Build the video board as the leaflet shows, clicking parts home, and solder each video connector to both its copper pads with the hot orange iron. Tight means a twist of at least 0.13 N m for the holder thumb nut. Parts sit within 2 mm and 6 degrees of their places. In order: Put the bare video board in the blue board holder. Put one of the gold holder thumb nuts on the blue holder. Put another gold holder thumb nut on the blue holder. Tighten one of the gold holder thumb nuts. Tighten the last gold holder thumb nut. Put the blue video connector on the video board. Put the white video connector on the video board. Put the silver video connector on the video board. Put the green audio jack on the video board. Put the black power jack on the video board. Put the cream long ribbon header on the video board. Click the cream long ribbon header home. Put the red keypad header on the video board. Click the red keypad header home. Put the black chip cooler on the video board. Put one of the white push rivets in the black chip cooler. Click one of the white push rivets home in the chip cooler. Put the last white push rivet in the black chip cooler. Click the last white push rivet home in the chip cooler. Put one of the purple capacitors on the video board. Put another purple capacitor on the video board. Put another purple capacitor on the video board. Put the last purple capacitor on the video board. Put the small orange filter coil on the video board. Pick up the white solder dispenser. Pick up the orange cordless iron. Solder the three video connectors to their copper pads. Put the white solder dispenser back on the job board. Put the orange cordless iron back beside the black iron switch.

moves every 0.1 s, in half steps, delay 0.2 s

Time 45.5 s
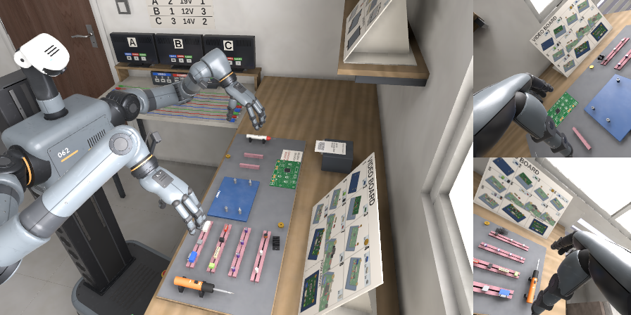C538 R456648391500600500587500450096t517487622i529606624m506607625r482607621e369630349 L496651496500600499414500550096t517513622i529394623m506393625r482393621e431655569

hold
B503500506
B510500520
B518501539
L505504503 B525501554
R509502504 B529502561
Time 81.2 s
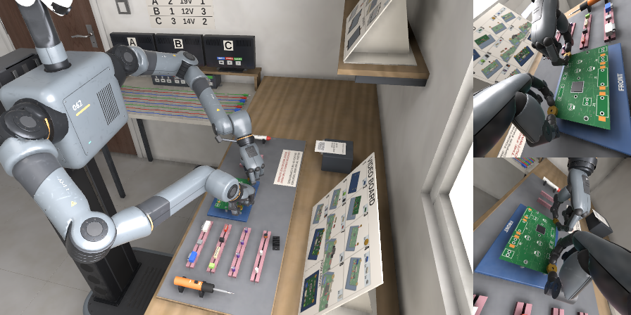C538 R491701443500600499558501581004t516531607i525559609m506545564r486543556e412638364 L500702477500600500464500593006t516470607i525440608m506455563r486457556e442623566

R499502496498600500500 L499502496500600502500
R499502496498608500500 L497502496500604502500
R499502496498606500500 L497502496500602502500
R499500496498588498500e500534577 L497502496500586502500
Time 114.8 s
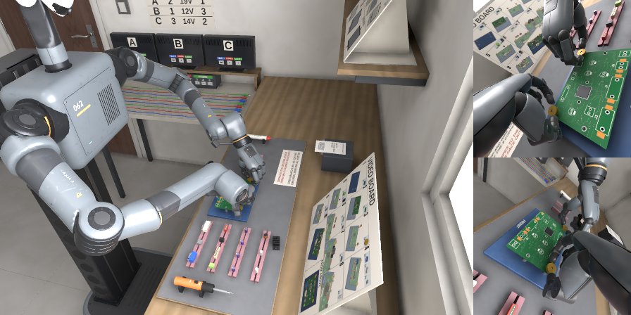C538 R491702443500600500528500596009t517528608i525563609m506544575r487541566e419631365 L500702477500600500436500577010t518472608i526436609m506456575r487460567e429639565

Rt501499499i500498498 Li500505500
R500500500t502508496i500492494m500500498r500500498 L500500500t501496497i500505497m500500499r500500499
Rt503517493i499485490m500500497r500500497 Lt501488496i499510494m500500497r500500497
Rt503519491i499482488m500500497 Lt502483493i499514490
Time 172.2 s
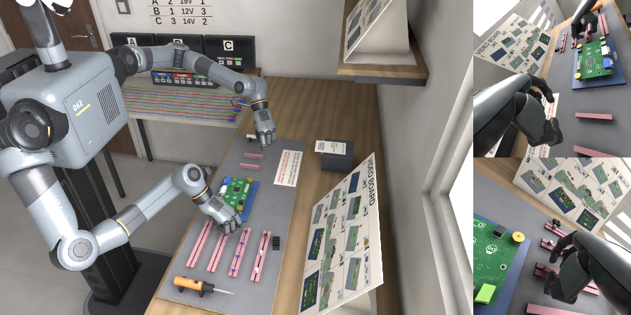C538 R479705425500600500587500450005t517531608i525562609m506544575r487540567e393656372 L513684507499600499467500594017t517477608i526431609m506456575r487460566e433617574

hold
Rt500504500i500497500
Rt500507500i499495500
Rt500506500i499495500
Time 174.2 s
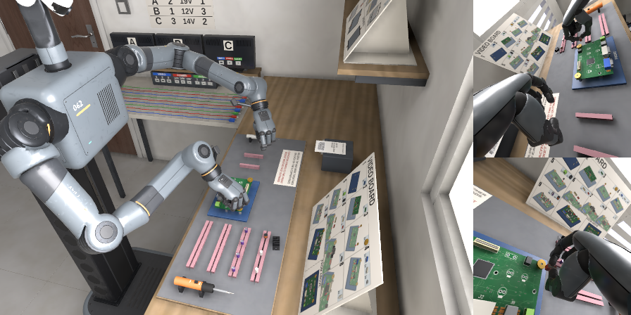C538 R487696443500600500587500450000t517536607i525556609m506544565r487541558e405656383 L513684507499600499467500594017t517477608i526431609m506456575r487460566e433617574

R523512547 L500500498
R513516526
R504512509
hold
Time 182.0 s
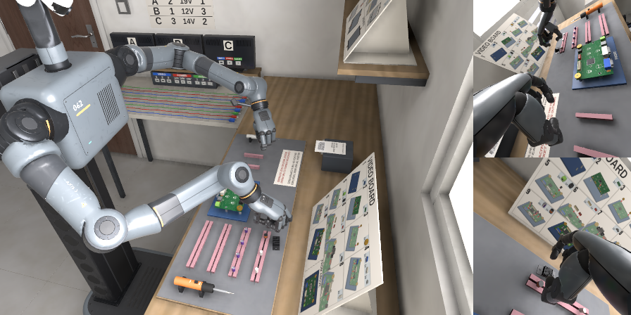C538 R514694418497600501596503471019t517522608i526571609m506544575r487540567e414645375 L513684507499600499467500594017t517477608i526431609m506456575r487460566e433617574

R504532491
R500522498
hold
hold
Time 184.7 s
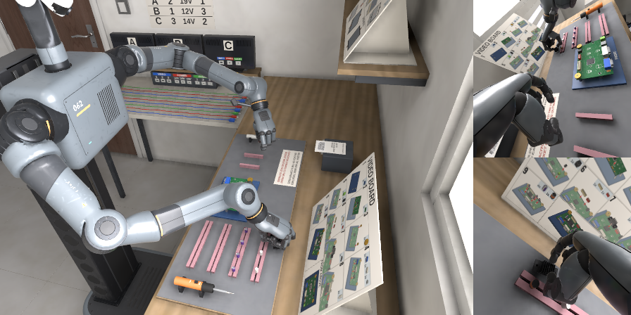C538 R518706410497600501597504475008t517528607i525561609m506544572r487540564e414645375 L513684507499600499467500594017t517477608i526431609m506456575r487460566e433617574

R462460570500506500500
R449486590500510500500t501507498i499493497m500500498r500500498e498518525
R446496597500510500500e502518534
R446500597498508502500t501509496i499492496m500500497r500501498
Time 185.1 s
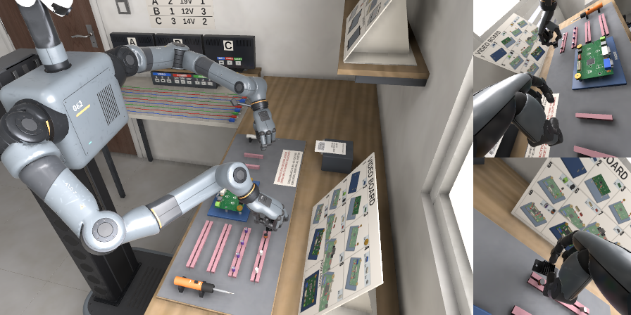C538 R513694418497600501596503473007t517529608i525561609m506544569r487541561e414645375 L513684507499600499467500594017t517477608i526431609m506456575r487460566e433617574

R446502597500508502500
R446502597500508500500t502511496i499491496m500501498r500501498
R446500597500508500500
R450500592500508502500i499490495m500501498r500500498
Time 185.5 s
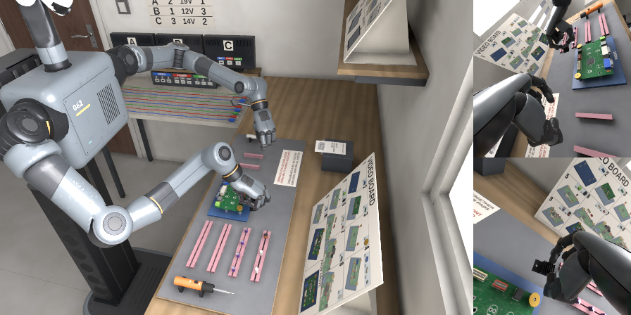C538 R502694439497600501594503467007t517529608i525561609m506544566r487542559e413650383 L513684507499600499467500594017t517477608i526431609m506456575r487460566e433617574

R452502586500510502500e508510555
R463508566498508500500
R477516543
R487518521
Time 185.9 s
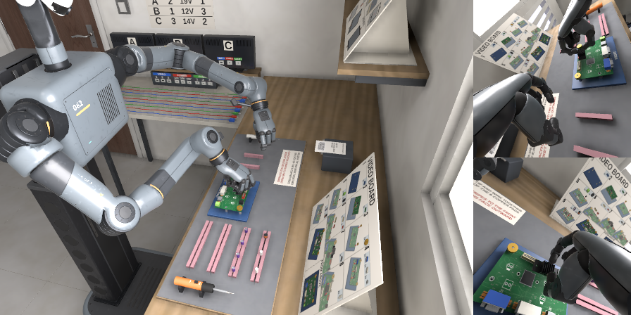C538 R489694461497600501591503460008t517529608i525561610m506545564r486542557e414653395 L513684507499600499467500594017t517477608i526431609m506456575r487460566e433617574

R495508507
hold
hold
R502504500503504508500
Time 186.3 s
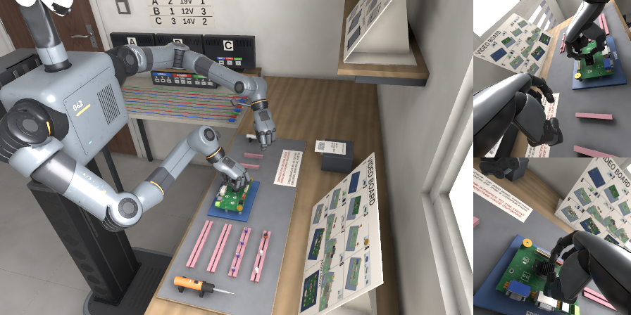C538 R487697465497600501591503459008t517529608i525561610m506545564r486542557e414654399 L513684507499600499467500594017t517477608i526431609m506456575r487460566e433617574

R502508500506508513500
R500508500504506511500
R500508500503504508500
R500506500
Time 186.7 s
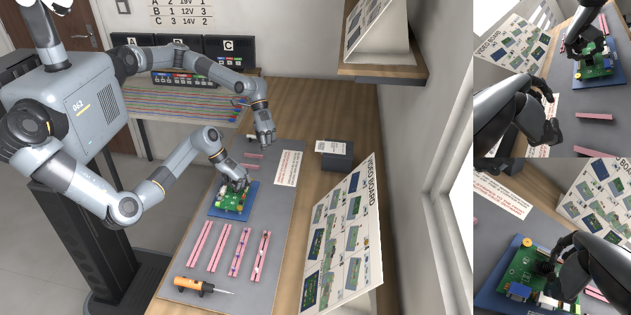C538 R487698465491600504589510456008t517529608i525561610m506545564r486542557e414654401 L513684507499600499467500594017t517477608i526431609m506456575r487460566e433617574

R500506500
hold
hold
hold
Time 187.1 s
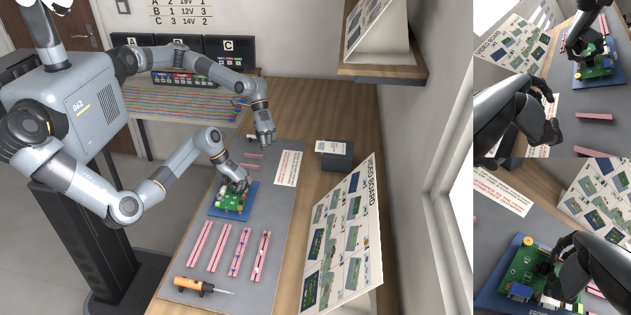C538 R487699465489599505589512455008t517529608i525561610m506545564r486542557e414654402 L513684507499600499467500594017t517477608i526431609m506456575r487460566e433617574

hold
hold
R500502498
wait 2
Rt501505498i499495498
Rt499500500i500499500
Rt500499500i500501500
Rt500498500i500502500
Rt500497500i500503500
Rt500496500i500503500
Rt501494500i501508500m500499504r500499504
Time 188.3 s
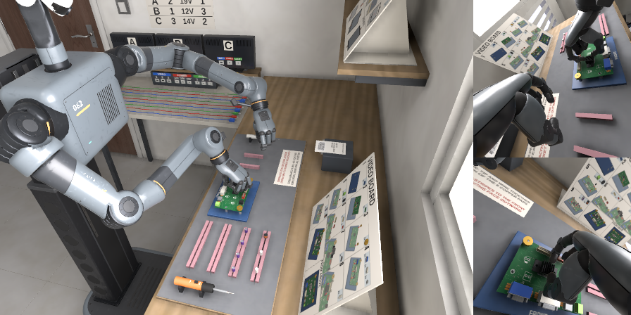C538 R487699465489599505589512455009t517528608i525562610m506545564r486542557e414655402 L513684507499600499467500594017t517477608i526431609m506456575r487460566e433617574

Rt501496500i501508500m500500506r500499505
Ri501507500m500500506r500499505
Ri501505500m500500506r500499505
R501494496m500499505r500499505
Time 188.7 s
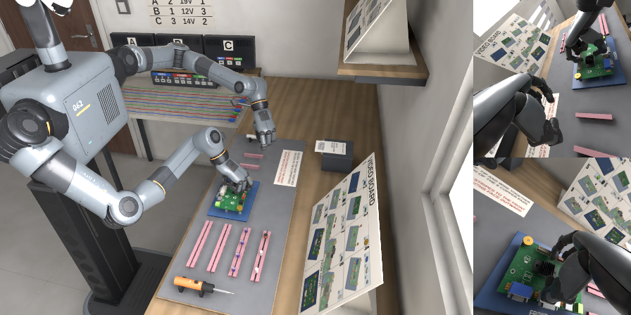C538 R487699465489599505589512455018t517522608i526569609m506545568r487541561e414655402 L513684507499600499467500594017t517477608i526431609m506456575r487460566e433617574

R503482491i500503500
R508478468500500498500t500505500i500496500m500500502r500500502
R517486434497502496500i499492500m500500501
R524494408497504496500i500495500
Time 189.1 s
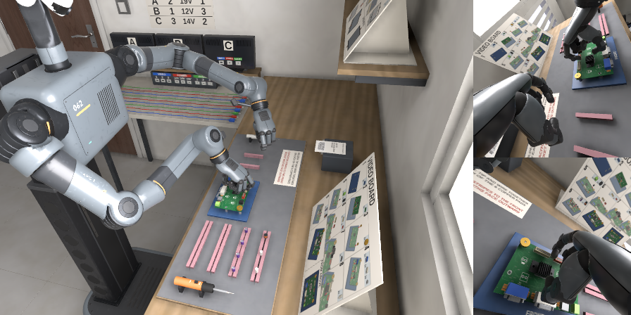C538 R487697463489599505589512455020t517522608i526573609m506544574r487540566e414654401 L513684507499600499467500594017t517477608i526431609m506456575r487460566e433617574

R526498398499504496500i500495500e486494435
R528500395499504494500i500496500e484490434
R528500397497504494500t500501500e483490440
R528500395497504494500t500502500e482490444
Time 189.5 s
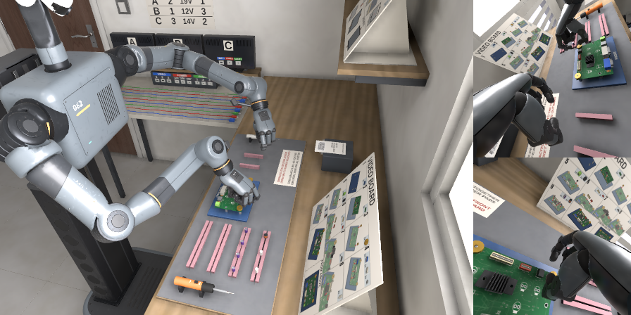C538 R493696444492600504588508453011t518527608i526565609m506544575r487540567e412654390 L513684507499600499467500594017t517477608i526431609m506456575r487460566e433617574

R528500395497504494500t500500499i500498499e481488449
R528500395497504494500t500503498i500496498m500500498r500500498e481486451
R526500398499504494500t500499500i500499500m500500501r500500501e482484455
R524504406499504496500t500503499i500498499m500500499r500500499
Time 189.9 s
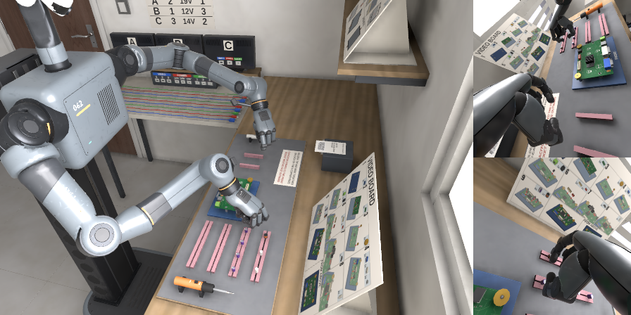C538 R499696421497600502587504450008t518528608i525562608m506544575r487540566e408652377 L513684507499600499467500594017t517477608i526431609m506456575r487460566e433617574

R520514421497504496500t499501501i500502501m500500501r500500501
R513524447i500502501
R507532472
R502526489500500498500
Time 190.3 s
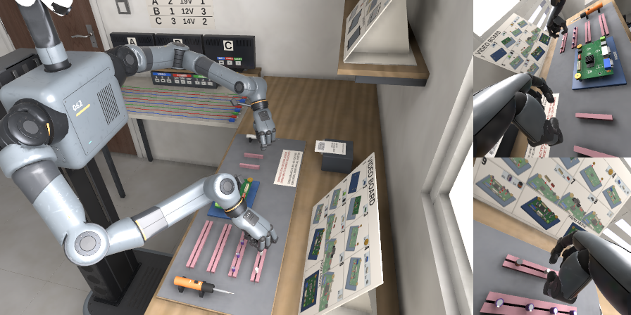C538 R505698402499600501585501448006t517530607i525561608m506544574r487540566e404649370 L513684507499600499467500594017t517477608i526431609m506456575r487460566e433617574

R500514498
hold
hold
hold
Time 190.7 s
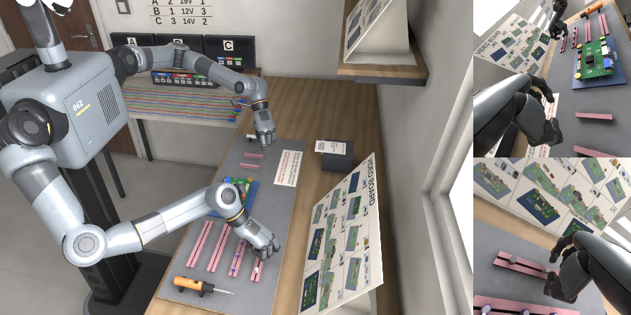C538 R505702400500600501585500448006t517530608i525562609m506544575r487540567e403649369 L513684507499600499467500594017t517477608i526431609m506456575r487460566e433617574

hold
hold
R500498502
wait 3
R500506502
R500512502
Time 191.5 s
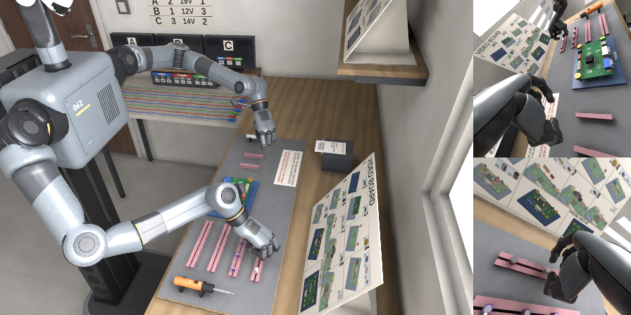C538 R505702400500600501585500448006t517530608i525562609m506544575r487540567e403649369 L513684507499600499467500594017t517477608i526431609m506456575r487460566e433617574

R500516502
R500514500
R500508500
hold
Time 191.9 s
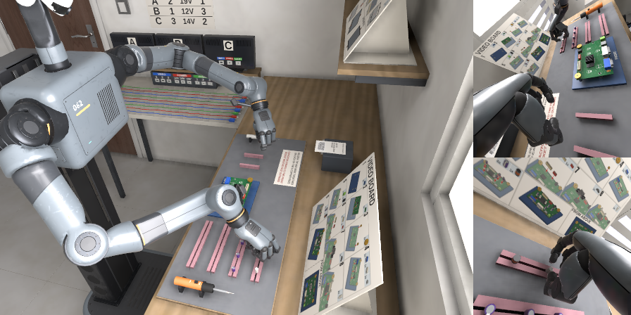C538 R505705401500600501585500448006t517530608i525562609m506544575r487540567e403650370 L513684507499600499467500594017t517477608i526431609m506456575r487460566e433617574

hold
Rt501503500i500497500
R500500498t500505500i499495500
hold
Rt500503500i500495500
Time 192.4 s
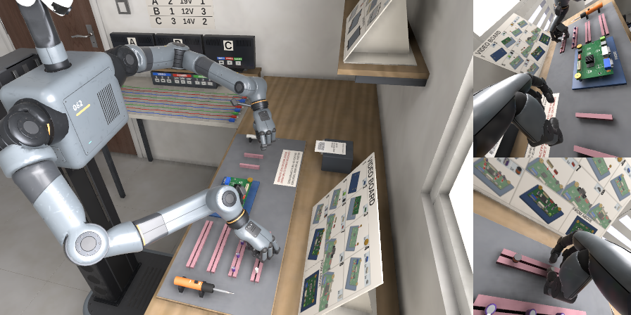C538 R505705401500600501585500448004t517532608i525561609m506544575r487540567e403650371 L513684507499600499467500594017t517477608i526431609m506456575r487460566e433617574

Rt500503500i499495500
Rt501498500i500497500
Rt501501498i500498498m500500499
Rt501505497i500496497m500500497r500500497
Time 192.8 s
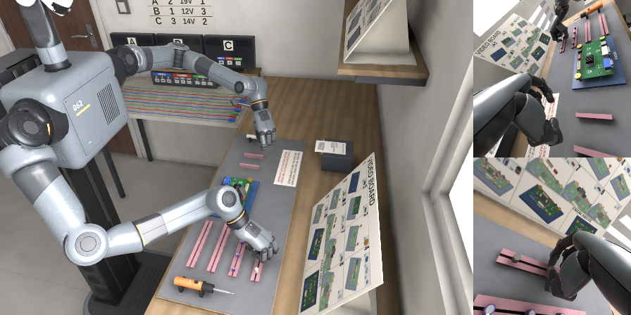C538 R505705401500600501585500448000t517535608i525555610m506544575r487540567e403650371 L513684507499600499467500594017t517477608i526431609m506456575r487460566e433617574

R500498500t501508496i500495496
R498488500m500500497r500500497
R498474502t501507497i499493496m500500497r500500497
R497452505m500500497r500500497e506488489
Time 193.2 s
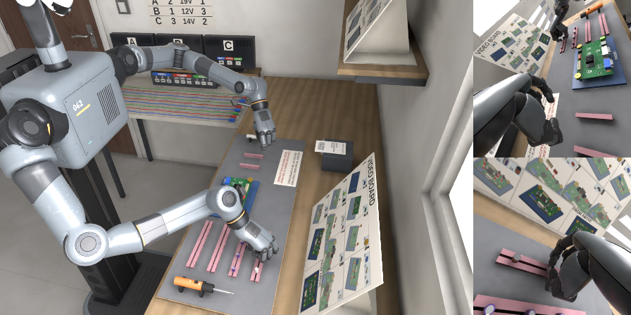C538 R505705401500600501585500448000t517536607i525555608m506544572r487540564e403650371 L513684507499600499467500594017t517477608i526431609m506456575r487460566e433617574

R497436515t501504499i500495498m500500497r500500497e510486488
R487446543500502500500m500500497r500500497e513496506
R477466573500504502500m500500497e515508526
R472484592500504500500t502505498i500494497m500500497r500501498e515516538
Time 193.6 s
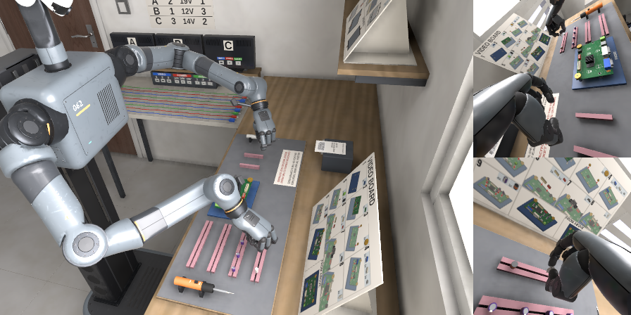C538 R505695403501600501585500448000t517536607i525555609m506544568r487540560e404648368 L513684507499600499467500594017t517477608i526431609m506456575r487460566e433617574

R469494597500504500500t502506497i500494496m500500497r500501498e516518546
R469500597500504500500t502507497m500501498e517518550
R471500597500504500500i499493496r500501499e518514554
R469500597500504502500t501508497m500501499e518514558
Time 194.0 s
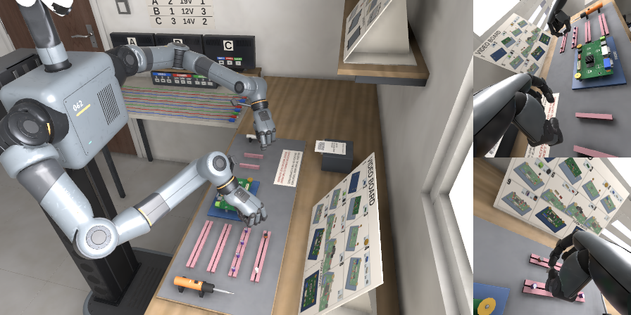C538 R498691422501600501583500445000t517536607i525555609m506544564r487541558e407651375 L513684507499600499467500594017t517477608i526431609m506456575r487460566e433617574

R468500595500504502500t501507497r500501499e517512560
R470502595500504500500t501504498i499495497e515510562
R470500593500504500500t502505498i500494496
R472506584t502503499i500496497
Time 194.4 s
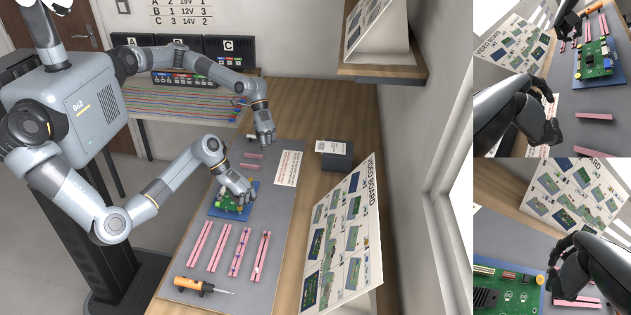C538 R491692443500600501582500442000t516536607i525555609m506545563r486542557e410654388 L513684507499600499467500594017t517477608i526431609m506456575r487460566e433617574

R479512567500502500500t501504499m500500501r500500501
R487520543t501503499i500496498
R494524521t501504499
R497518507m500499501
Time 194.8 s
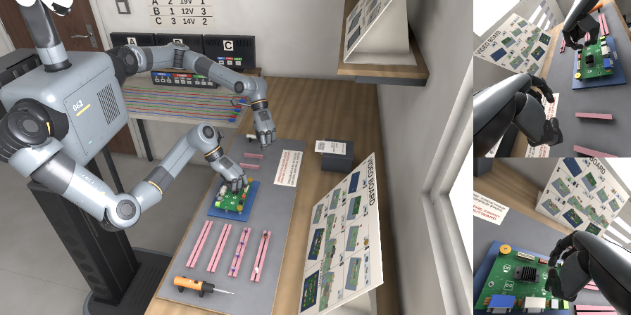C538 R487693459500600500580500441000t517536607i525555609m506545563r486543556e412656400 L513684507499600499467500594017t517477608i526431609m506456575r487460566e433617574

R498506500
hold
hold
R500504500497500494500
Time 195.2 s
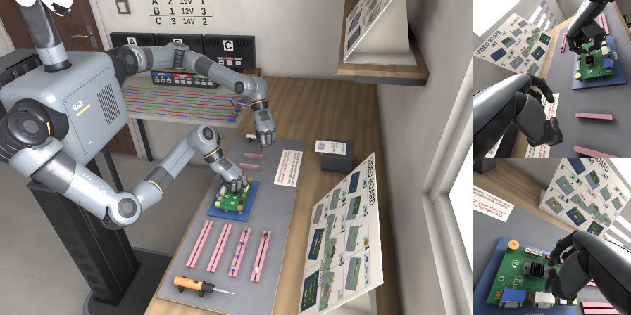C538 R486696461500600501580500440000t517536608i525555609m506544565r486543557e412656403 L513684507499600499467500594017t517477608i526431609m506456575r487460566e433617574

R500506500496500489500
R500506500
R500506500499500496500
R500508500
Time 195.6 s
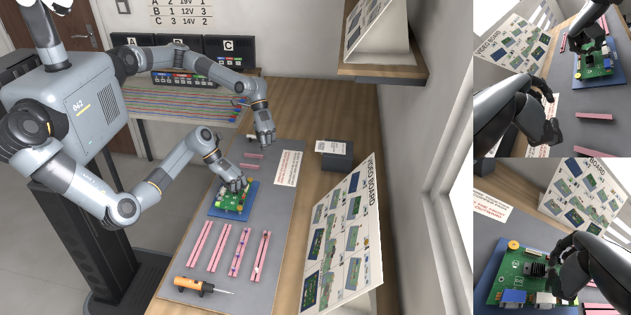C538 R486697461505600499580495441000t517536608i525555609m506544565r486543557e411656402 L513684507499600499467500594017t517477608i526431609m506456575r487460566e433617574

R500508500
R500510500
R500510500
hold
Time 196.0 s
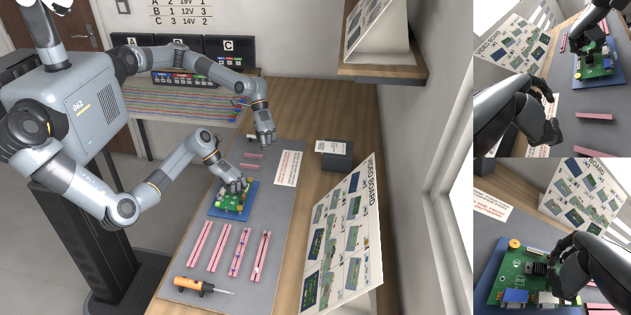C538 R486699461506600498580494440000t517536608i525555609m506544565r486543557e411657402 L513684507499600499467500594017t517477608i526431609m506456575r487460566e433617574

Ri500495497
R500504498t501505498i499494496m500501499
Rt501506498i499493496
Rt501505498i500495497m500500499
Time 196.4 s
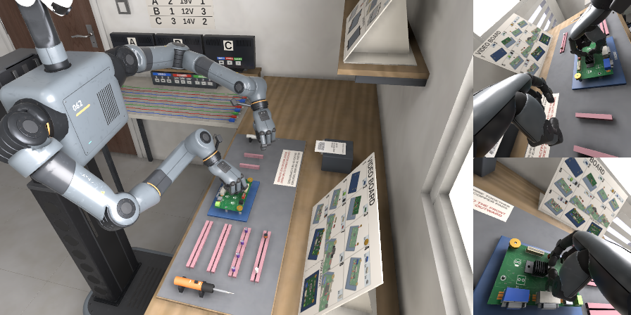C538 R486699462506600499580494440000t517536608i525555609m506544565r486543557e411657402 L512684507499600499467500594017t517477608i526431609m506456575r487460566e433617574

Rt501502499i500498499m500499500
Rt500499500i500501500m500499501
Rt500498500i500501500
Rt500498500i500502500
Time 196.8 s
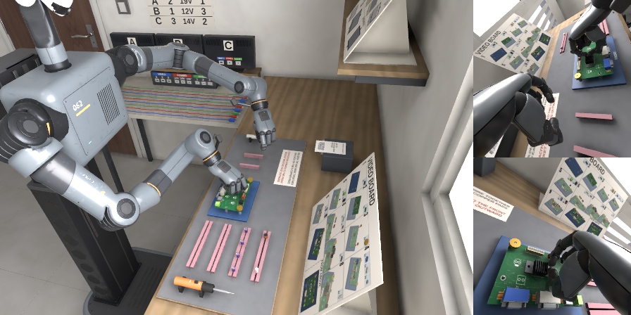C538 R486699461506600499580494440000t517536607i525555609m506544564r486543557e411657402 L513684507499600499467500594017t517477608i526431609m506456575r487460566e433617574

Rt500497500i500503500
Rt500496500i500504500
Rt500497500i500504500m500500501r500500501
Rt501500500m500500505r500499504
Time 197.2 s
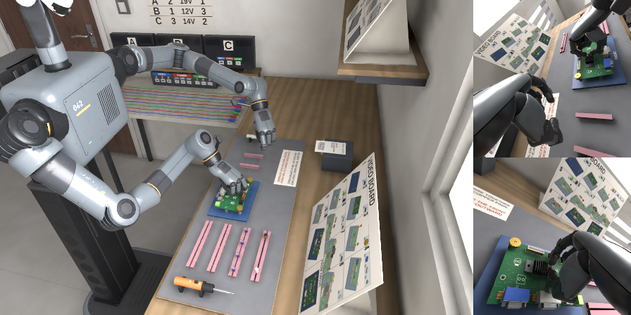C538 R486700461506600498580494440002t516533607i525558609m506544565r486543557e411657402 L513684507499600499467500594017t517477608i526431609m506456575r487460566e433617574

R500500500t501501500m500500506r500498506
Rm500500506r500498507
R500492500m500500504
R498484500500498502500t500503500i500497500m500500504r500500503e507494495
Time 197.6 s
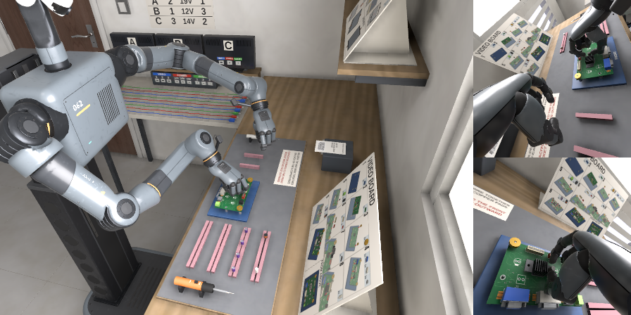C538 R486700461506600498580494440005t517531607i525561609m506544570r487541562e411657402 L513684507499600499467500594017t517477608i526431609m506456575r487460566e433617574

R500482500501488506500t500505500i500495500r500500502
R502484498502476512500i500495500
R502488498502482510500t500503500i500495500
Rt500503500i500495500
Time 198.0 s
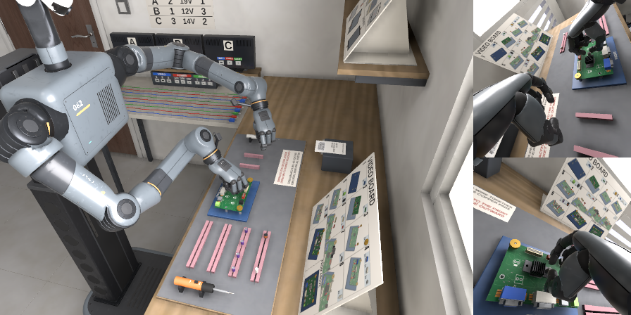C538 R486697461503600499584497446000t517535607i525557609m506544575r487540566e412656401 L513684507499600499467500594017t517477608i526431609m506456575r487460566e433617574

Ri500495500
R498502500t500503500
R498508500t500504500
R500512500t500504500
